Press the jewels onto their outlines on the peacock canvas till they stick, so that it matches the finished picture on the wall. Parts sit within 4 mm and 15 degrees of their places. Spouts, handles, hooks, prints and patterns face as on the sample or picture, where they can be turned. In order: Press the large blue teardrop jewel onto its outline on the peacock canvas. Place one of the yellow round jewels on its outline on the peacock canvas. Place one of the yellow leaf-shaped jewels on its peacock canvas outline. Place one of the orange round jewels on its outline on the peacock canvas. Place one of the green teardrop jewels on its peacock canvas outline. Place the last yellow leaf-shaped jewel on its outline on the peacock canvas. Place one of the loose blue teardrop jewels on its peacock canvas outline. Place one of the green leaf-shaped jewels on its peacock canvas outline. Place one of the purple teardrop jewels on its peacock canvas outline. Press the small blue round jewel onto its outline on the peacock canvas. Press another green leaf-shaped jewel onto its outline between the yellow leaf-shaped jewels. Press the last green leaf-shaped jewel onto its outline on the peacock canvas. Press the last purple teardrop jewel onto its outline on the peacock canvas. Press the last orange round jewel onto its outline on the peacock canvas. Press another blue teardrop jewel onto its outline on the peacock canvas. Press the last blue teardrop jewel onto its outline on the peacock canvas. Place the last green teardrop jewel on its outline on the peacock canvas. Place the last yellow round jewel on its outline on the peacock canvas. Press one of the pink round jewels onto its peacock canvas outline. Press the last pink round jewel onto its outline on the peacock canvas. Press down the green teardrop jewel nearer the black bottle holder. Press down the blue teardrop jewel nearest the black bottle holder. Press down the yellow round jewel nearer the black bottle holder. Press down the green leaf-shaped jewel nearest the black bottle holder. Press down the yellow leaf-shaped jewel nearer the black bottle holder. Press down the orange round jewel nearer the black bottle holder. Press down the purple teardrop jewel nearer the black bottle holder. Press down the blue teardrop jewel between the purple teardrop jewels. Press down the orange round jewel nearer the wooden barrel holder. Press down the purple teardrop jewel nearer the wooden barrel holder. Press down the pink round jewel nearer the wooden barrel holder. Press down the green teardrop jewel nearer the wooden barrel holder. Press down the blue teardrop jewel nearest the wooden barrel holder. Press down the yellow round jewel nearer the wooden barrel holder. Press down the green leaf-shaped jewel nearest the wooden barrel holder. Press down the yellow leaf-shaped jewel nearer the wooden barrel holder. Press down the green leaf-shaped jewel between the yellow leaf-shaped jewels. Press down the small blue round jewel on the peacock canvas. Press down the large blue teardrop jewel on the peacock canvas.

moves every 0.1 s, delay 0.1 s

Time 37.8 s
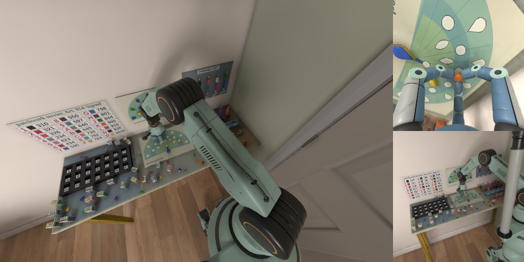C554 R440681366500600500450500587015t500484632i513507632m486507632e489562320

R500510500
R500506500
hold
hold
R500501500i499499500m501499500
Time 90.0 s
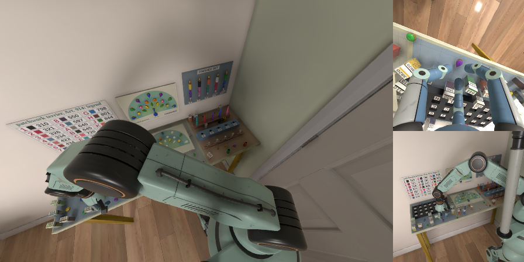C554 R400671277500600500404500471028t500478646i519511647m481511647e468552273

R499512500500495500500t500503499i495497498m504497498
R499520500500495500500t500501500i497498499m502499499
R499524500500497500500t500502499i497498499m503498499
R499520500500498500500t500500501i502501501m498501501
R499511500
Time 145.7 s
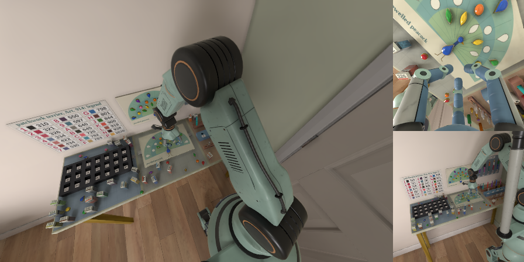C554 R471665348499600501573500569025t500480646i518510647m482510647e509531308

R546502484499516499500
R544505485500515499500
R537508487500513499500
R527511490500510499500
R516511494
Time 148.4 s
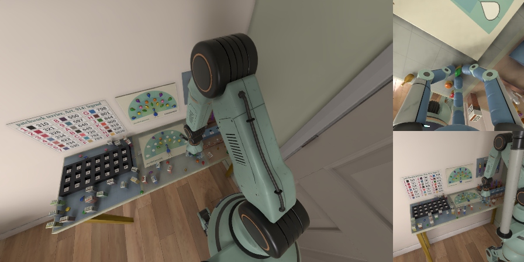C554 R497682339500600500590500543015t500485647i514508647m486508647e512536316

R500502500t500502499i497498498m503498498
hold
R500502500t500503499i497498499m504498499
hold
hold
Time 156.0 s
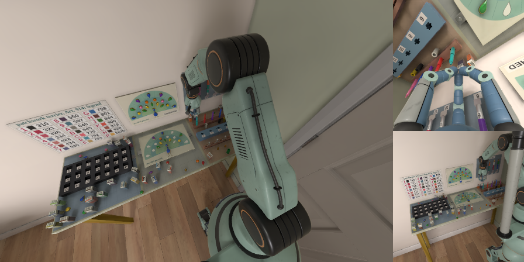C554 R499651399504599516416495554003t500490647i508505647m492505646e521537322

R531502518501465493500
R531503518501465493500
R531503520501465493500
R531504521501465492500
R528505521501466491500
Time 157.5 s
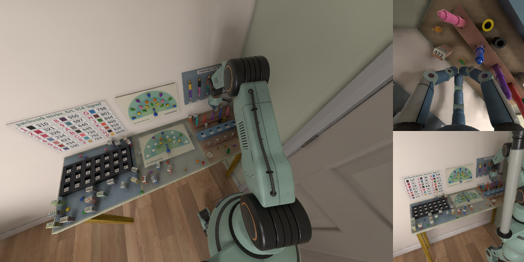C554 R532668425511596527427526437003t500490647i508505647m492505646e534555339

R500502501500501500500
hold
hold
hold
R500504501499501502500
R500508501498503504500
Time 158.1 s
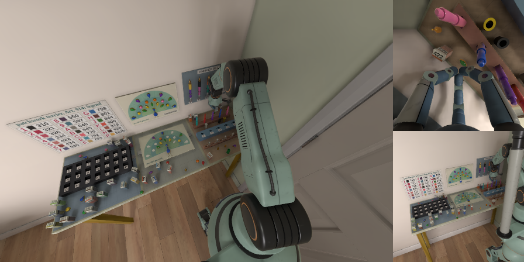C554 R531669425511596527426526438003t500490647i508505647m492505646e534557339

R500514502496504505500
R499519502495505506500
R499519501494504505500
R500515501494502503500
R500509502495501502500
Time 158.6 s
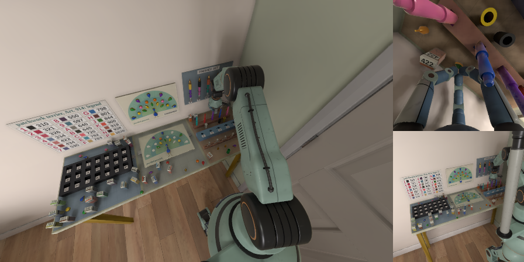C554 R531679426504599516419513442003t500490647i508505647m492505646e536566344

R500503504496501501500
R501504503
R501507501
hold
R500503500
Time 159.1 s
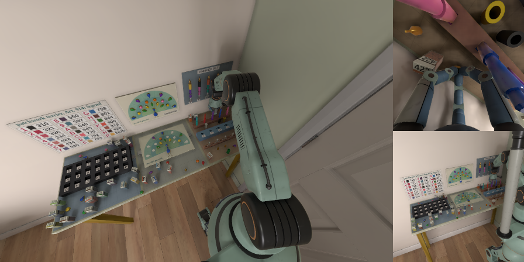C554 R531681427503599512419510443004t500490647i509505647m492505647e536571346

hold
hold
R499502494500502501500i500499500
R497502489500503501500
R497502488500504501500
R498501489500504500500t500501499
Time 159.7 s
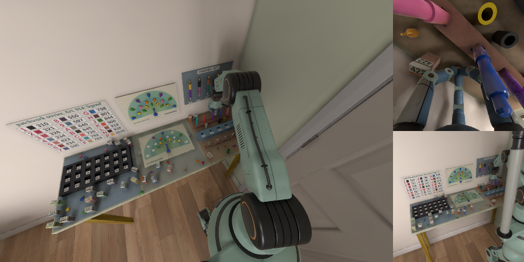C554 R531681424503599513417510445004t500489647i509505647m491505647e536567345

R498501493
hold
Rt500502499
hold
R500500499t500496499i507504500m496503499
R500494499t500491499i512507500m492505499
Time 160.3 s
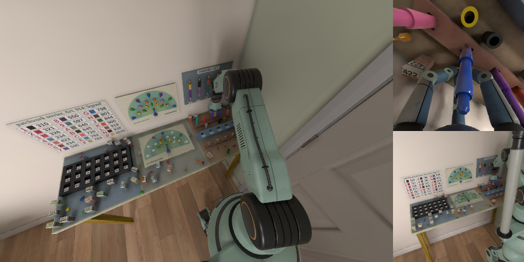C554 R530680422503599512415510448006t500487646i507504645m489506646e535566344

R500486499500501500500i514508501m491506500
R500475499499505501500i513508501m495503500
R500468500498510502500t500499501i503502501m499501501
R500473501497518503500i498499500
R500483501496525504500
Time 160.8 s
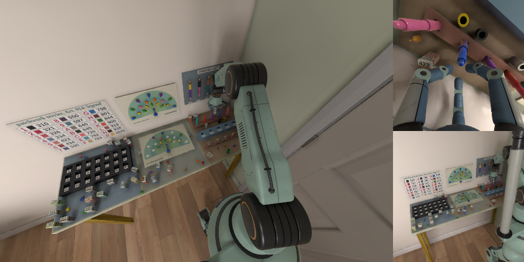C554 R530668422502600509408506462025t500480647i519511647m483510647e536560341

R500496501495529504500
R501506501494529503500
R501517500495523502500
R500523500497515501500
R500520500499507500500
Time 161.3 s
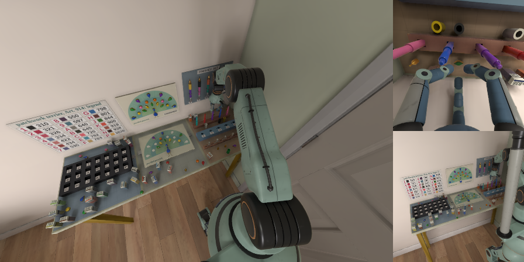C554 R530674421500600500400500508023t500481647i517510646m483510647e537568345

R500512501500502500500
R500506500
R500503500
R500501500
hold
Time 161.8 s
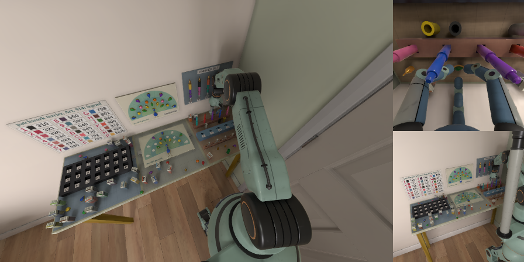C554 R530677422500600500400500508023t500481647i517510646m483510647e537570346

hold
hold
hold
hold
hold
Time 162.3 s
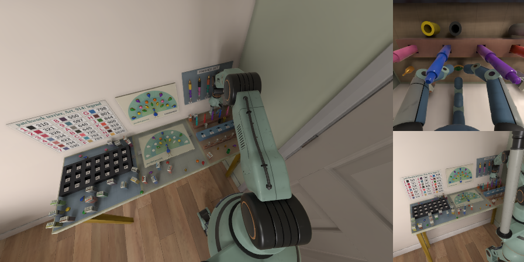C554 R530677422500600500400500508023t500481647i517510646m483510647e537570346

R500502501500496500500t500502500i498499501m502499500
R500505501500492500500t500504499i497498499m505497498
R500509501500491500500t500502500i498499500m501499500
R500512502500492500500
R500511501500495500500t500499500
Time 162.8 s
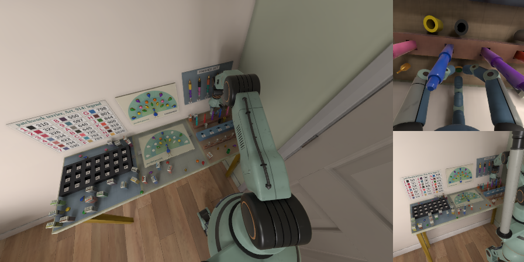C554 R530681422500600500400500495018t500483647i515509646m485508647e537573347

R500508500
R500504500
R500502500
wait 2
Rt500501499i499499499m502499499
Rt500502499i497498498m504498498
Ri497498499
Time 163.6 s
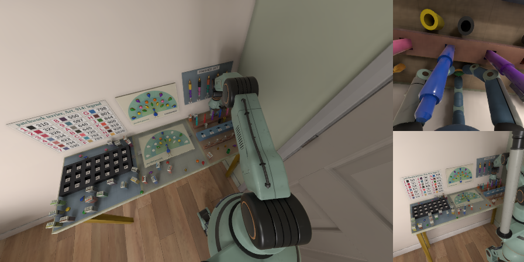C554 R530683422500600500400500495015t500484646i514508645m487507646e537575347

hold
hold
hold
hold
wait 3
R500501500
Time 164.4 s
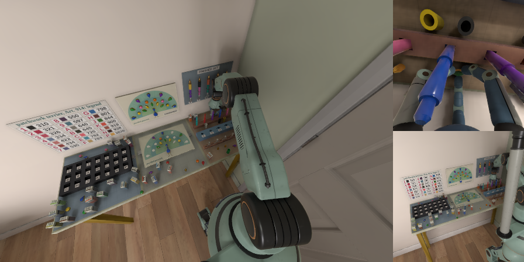C554 R530683422500600500400500495014t500484646i513507646m487507645e537575347

hold
R500501500
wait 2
R500500500
R500499500
R500498500
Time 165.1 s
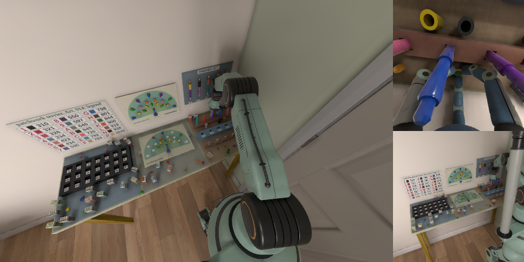C554 R530682422500600500400500495014t500484646i513507646m487507645e537575347

R500497500
R500496500
R500497500m501499500
R500498500
hold
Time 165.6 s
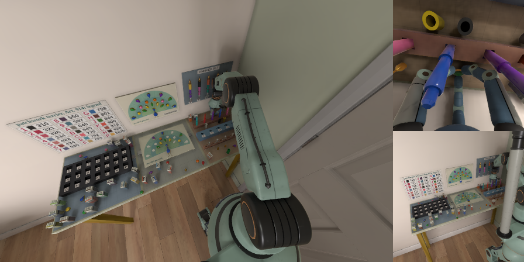C554 R530681422500600500400500495015t500484646i513507646m487507646e537574347

hold
Rt500501500m502499499
hold
Ri498499499
R500497500500501500500
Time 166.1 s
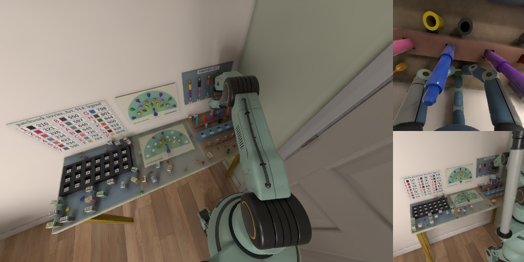C554 R530681422500600500400500495014t500484646i513507646m487507646e537574347

R499492498501503500500
R498486497501507499500
R497482495501511499500
R496476494501511500500
R497468494500510500500
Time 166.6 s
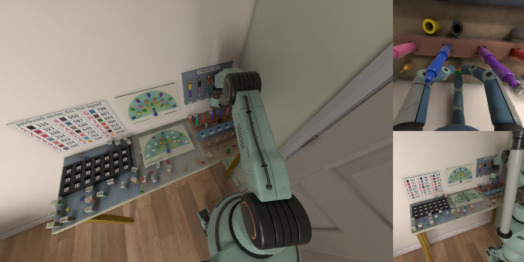C554 R529672420501600502400501509014t500484646i513507646m487507646e536565344

R496461492499511501500
R493457487499515502500
R487464482499519501500
R480475477500522500500
R473485475500526500500
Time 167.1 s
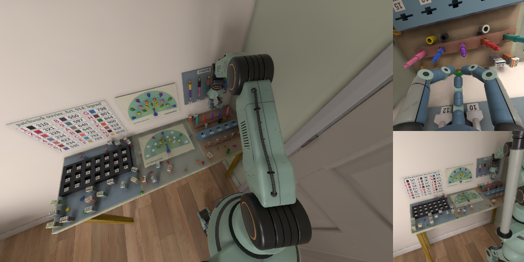C554 R524654414500600502406499535014t500484646i513507646m487507646e534548334

R468492474500531500500
R466497474499533501500
R466499475499533502500
R465499475498534501500
R465500475498535500500
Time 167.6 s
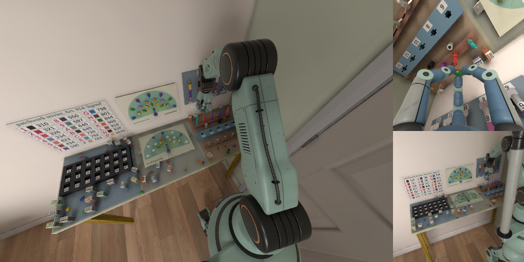C554 R505651398500600501448499585014t500484646i513507646m487507646e526540326

R466500475499535500500m502500499
R467501475499535500500
R468500475499536500500
R468500475500536501500
R469500474500536501500
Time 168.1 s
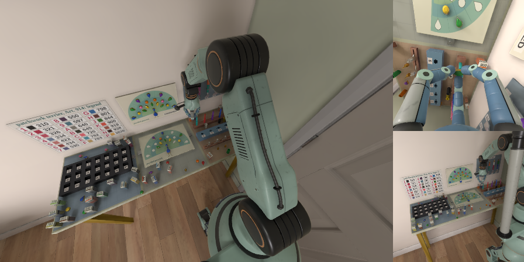C554 R487651383500600500513499599014t500484646i513507646m487507646e518536319

R469500474499536500500
R468500475499537500500
R469501475500536500500
R471505476500534500500
R474513477500530500500
